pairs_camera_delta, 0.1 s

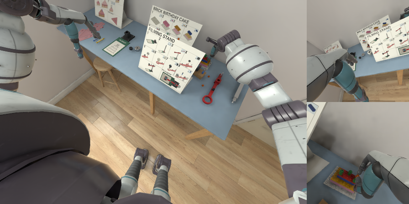R 446 -358 802, -4 33 94, 57 -77 29, 1, tips 24 42 134, 27 71 136, 9 55 79. L -306 -274 485, 0 41 91, -31 87 -39, 119, tips 21 14 152, 30 -130 154, 6 -130 154. Base. Camera 678, 0 -41 -91

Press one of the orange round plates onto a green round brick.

R: position x=+0 y=+1 z=+1 rotation rx=+0.0 ry=+0.0 rz=+0.0 grip=-1 thumb thumb_x=+1 thumb_y=+10 thumb_z=-5 index index_x=+2 index_y=-10 index_z=-5 middle middle_x=+0 middle_y=+0 middle_z=+0 | L: position x=+0 y=+0 z=+0 rotation rx=-0.1 ry=+0.0 rz=+0.0 | base forward=+0 left=+0 turn_left=+0.0
